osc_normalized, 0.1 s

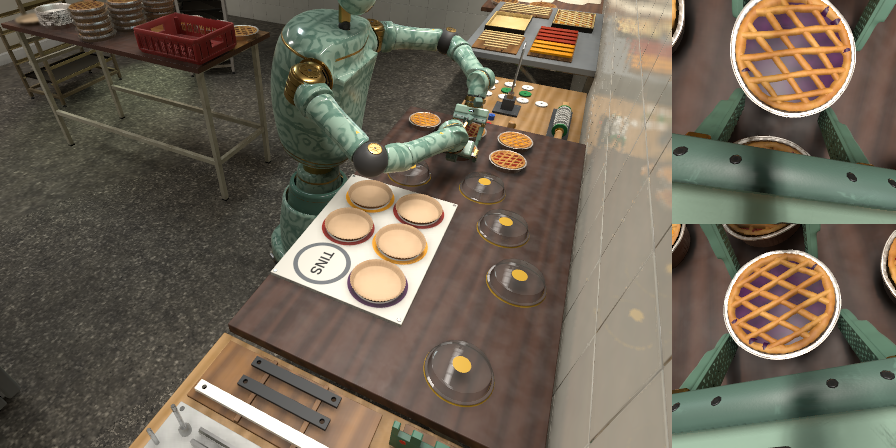R 522 18 16, 1 71 -70, 100 0 1, 110. L 522 110 16, 0 -50 -87, -100 0 0, 80. Base. Camera 699 -1275 790, -33 68 -66, 90 44 0

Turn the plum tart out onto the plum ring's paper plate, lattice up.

[0.000, 0.000, 0.000, 0.000, 0.000, 0.000, -1.00, 0.000, 0.000, 0.000, 0.000, 0.000, 0.000, -0.45, 0.000, 0.000, 0.000]
